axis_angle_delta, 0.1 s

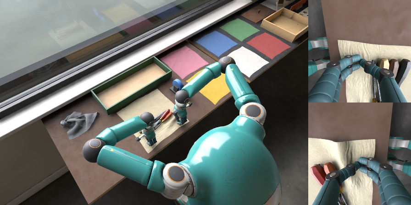R 399 -97 16, 0 0 -100, -100 -1 0, 0, tips 0 -6 144, 12 6 145, -12 6 145. L 401 127 16, -1 -1 -100, 100 0 -1, 0, tips 0 7 144, 12 -6 145, -12 -6 146. Base. Camera -69 425 1119, 49 -35 -80, -61 -79 -2

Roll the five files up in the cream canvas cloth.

right position: 0.1 -0.1 -0.3; thumb: 0.0 0.1 0.2; index: 0.0 -0.2 0.2; middle: 0.0 -0.2 0.2
left position: 0.0 0.0 -0.4; rotation: 0.07 0.99 0.15 0.2; thumb: 0.0 -0.3 0.1; index: 0.0 0.2 0.1; middle: 0.0 0.3 0.1
base: 0.0 0.0 0.0
